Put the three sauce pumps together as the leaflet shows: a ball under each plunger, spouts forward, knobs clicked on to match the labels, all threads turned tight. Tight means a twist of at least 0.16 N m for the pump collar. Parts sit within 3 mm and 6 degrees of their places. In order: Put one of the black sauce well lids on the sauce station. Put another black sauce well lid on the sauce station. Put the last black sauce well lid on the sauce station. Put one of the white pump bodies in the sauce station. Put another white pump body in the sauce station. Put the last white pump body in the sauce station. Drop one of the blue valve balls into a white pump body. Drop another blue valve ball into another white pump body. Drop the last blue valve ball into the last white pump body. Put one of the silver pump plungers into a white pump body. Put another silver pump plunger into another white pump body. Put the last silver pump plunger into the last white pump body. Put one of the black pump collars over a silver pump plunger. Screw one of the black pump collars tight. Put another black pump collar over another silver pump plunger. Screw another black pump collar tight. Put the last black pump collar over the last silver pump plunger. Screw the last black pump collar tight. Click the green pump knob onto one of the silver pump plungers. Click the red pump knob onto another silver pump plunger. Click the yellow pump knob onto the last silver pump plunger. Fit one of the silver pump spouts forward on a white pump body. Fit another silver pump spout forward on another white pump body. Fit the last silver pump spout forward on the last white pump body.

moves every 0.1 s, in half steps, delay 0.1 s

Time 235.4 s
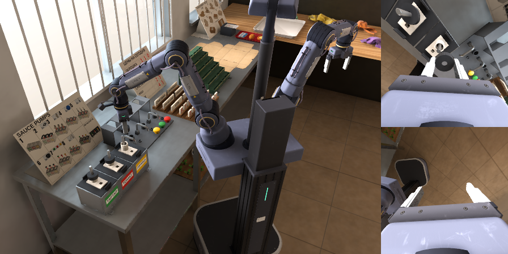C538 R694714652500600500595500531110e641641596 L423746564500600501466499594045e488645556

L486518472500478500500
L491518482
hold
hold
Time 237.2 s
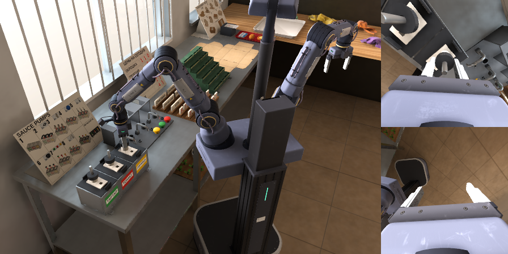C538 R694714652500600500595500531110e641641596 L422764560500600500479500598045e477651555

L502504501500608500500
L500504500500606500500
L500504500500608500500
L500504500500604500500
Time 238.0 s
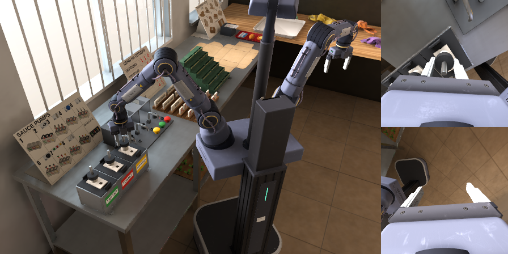C538 R694714652500600500595500531110e641641596 L422764559500600499596500529045e477651552

L502504501500606500500
L502504501500608500500
L502504501500606500500
L502504501500606500500
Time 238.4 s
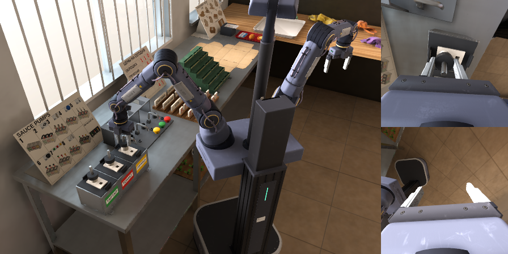C538 R694714652500600500595500531110e641642596 L421764559500600499589500455045e477652550

L502504501500606500500
L502504501500600500510
L502504501500566500500
hold
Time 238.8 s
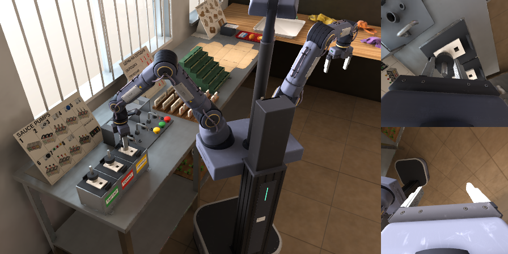C538 R694714652500600500595500531110e641642596 L421764559499600499531499405045e477652548

hold
hold
hold
L501498498500456500500
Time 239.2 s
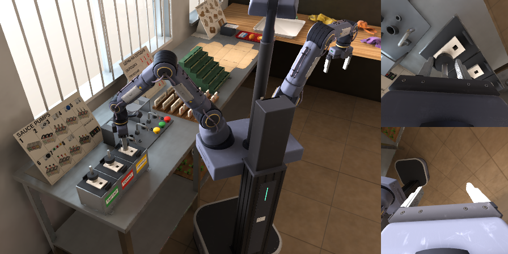C538 R694714652500600500595500531110e641642596 L422765560499600499526499403055e477652548

L501498498500412500500
L500498500502390501500e499500504
L500498500502388501500
L501500498500388500500
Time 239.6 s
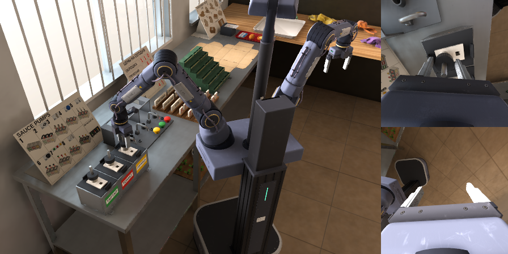C538 R694714652500600500595500531110e641641596 L422765560500600500575500434055e477652549

L500500500500388500500
L500500500500388500500
L500498500500386500500
L502498501500386500500
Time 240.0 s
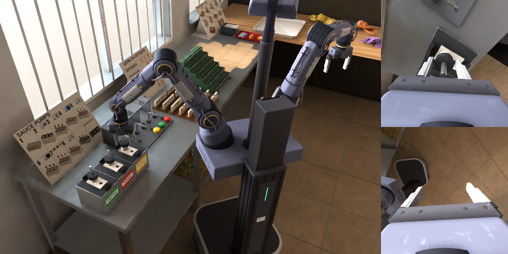C538 R694714652500600500595500531110e641641596 L422765559500600500600500507055e477651551

L502498501500386500500
L501500498500386500500
L501500498500388500500
L501500498500390500500
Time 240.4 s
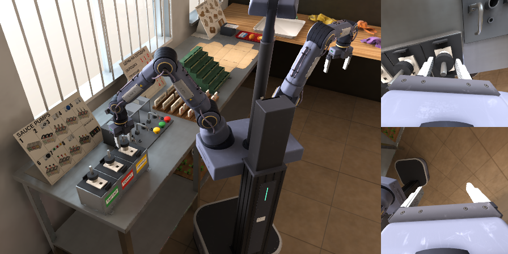C538 R694714652500600500595500531110e641641596 L422765560500600500564500577055e477651553

L500500500500388500500e499500502
L500498500502386501500
L501500498502386501500
L503500499500390500500
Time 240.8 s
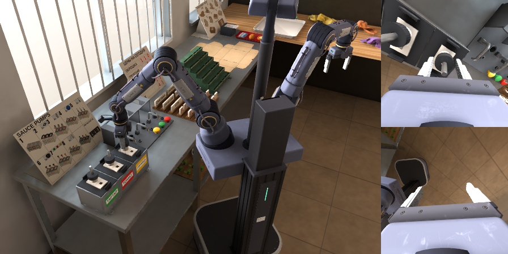C538 R694714652500600500595500531110e641641596 L422765560500600500490500600055e477651554

L502500501501386498500
L500498500500390500500
L500498500500390500500
L500500500500388500500
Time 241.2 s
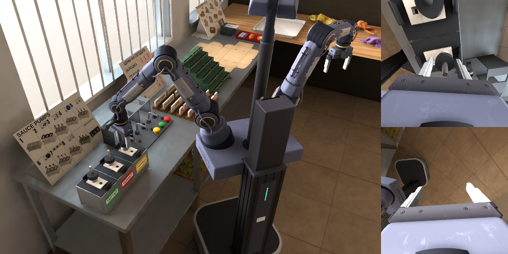C538 R694714652500600500595500531110e641641596 L422765560500600500422500562055e477651556

L500500500500388500500
L500500500500386500500
L500498500500386500500
L501500498500388500500e501498503
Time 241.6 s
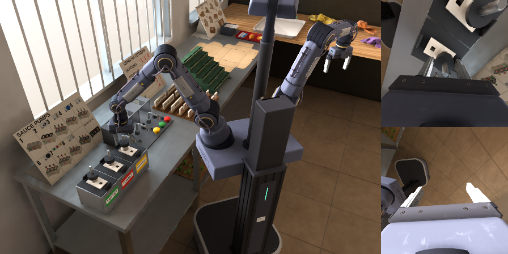C538 R694714652500600500595500531110e641641596 L422765560500600500401500488055e477651559

L501500498499388502500
L501500498500386500500
L500498500500396500500
L500498500500432500500
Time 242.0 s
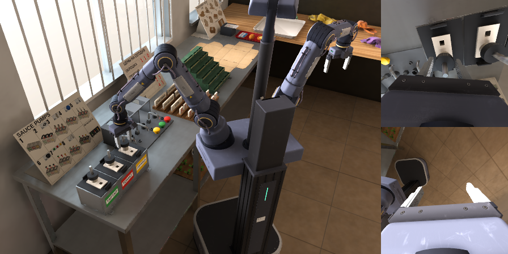C538 R694714652500600500595500531110e641641596 L421765560500600500439500421055e477650560

hold
hold
L501500498500500500477
hold
hold
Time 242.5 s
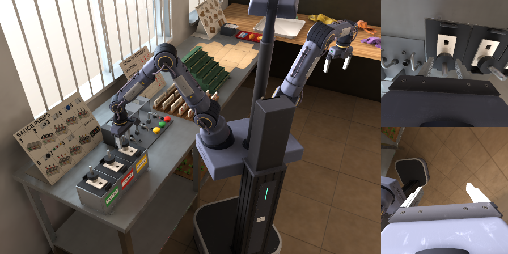C538 R694714652500600500595500531110e641641596 L422765560500600500457500410055e477650561

hold
hold
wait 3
L500498500500544500500
L500500500500588500500
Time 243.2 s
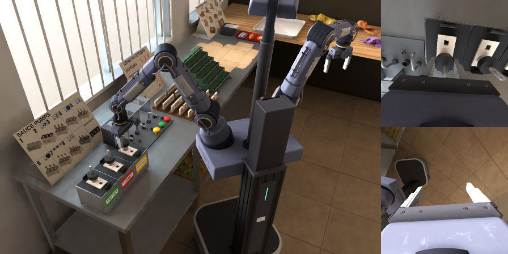C538 R694714652500600500595500531110e641641596 L422765559500600500457500410044e476650561

L500500500502612501500
L500500500502610501500
L500500500500614500500
L500500500500614500500
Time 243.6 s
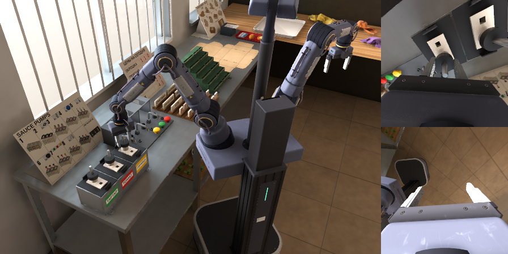C538 R694714652500600500595500531110e641641596 L422765560500600500410500457044e476651559

L502500501502612501500
L502500501502612501500
L502500501500612500500e501502484
L500500500500612500500
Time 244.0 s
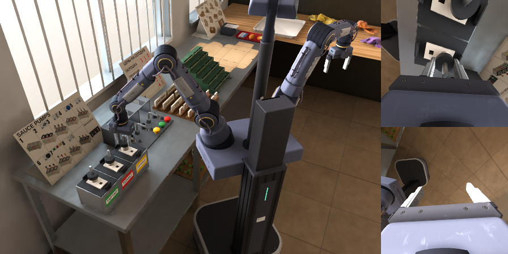C538 R694714652500600500595500531110e641641596 L422765560500600501407500536044e477651558

L500500500500612500500
L500500500500612500500
L502500501500610500500
L501500498500612500500
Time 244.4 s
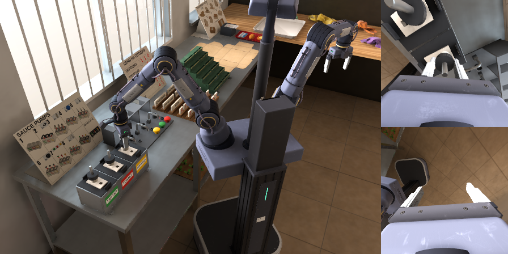C538 R694714652500600500595500531110e641642596 L422765560500600500460500592044e477651555

L501500498500612500500
L501500498500610500500
L503500499500612500500
L500500500500614500500
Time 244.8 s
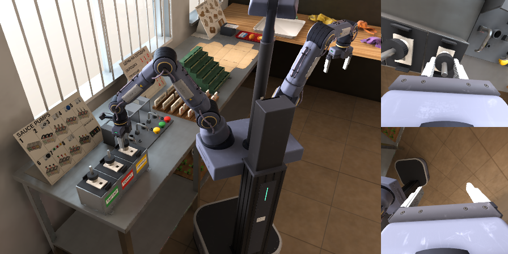C538 R694714652500600500595500531110e641642596 L422765560500600500537500593044e476651554

L500500500500614500500
L500500500500614500500
L500500500500612500500e501502484
L501500498500614500500
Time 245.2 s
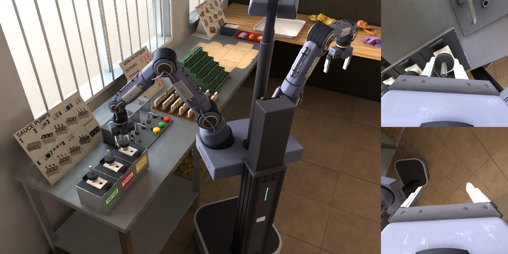C538 R694714652500600500595500531110e641642596 L422765560500600500596500529044e476652551

L501500498500614500500
L500500500500612500500
L500500500500612500500
L500500500500612500500
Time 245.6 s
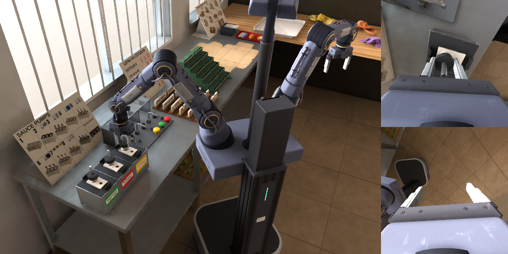C538 R694714652500600500595500531110e641642596 L422765559500600499592499460044e476652549

L500500500500612500500
L500500500500606500511
L500500500502568501500
L500500500502528501500
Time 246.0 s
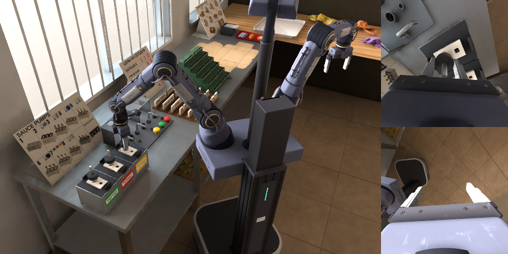C538 R694714652500600500595500531110e641642596 L422765560500600499538499407044e476652548

hold
hold
hold
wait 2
L501498498500456500500
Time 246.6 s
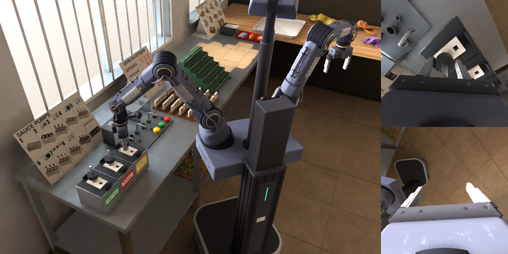C538 R694714652500600500595500531110e641642596 L422766560500600500526500403055e477653547

L501498498500412500500
L500498500500390500500
L500500500500386500500e498500506
L500500500500388500500
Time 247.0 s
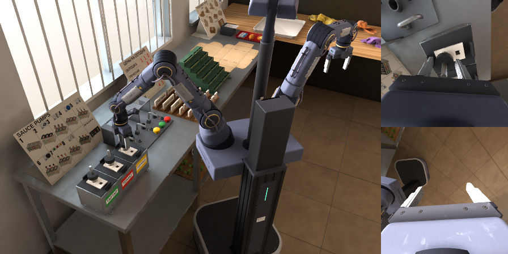C538 R694714652500600500595500531110e641642596 L422765560500600500569500427055e477652549

L503500499500388500500
L502498501500388500500
L500498500500390500500
L500500500500388500500
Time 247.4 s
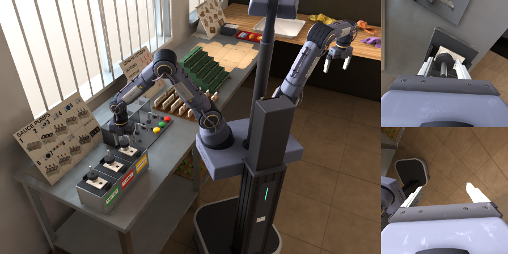C538 R694714652500600500595500531110e641642596 L422765560500600500600500498055e477652551

L501500498501388498500
L501500498501388498500
L500498500500390500500
L502498501500388500500
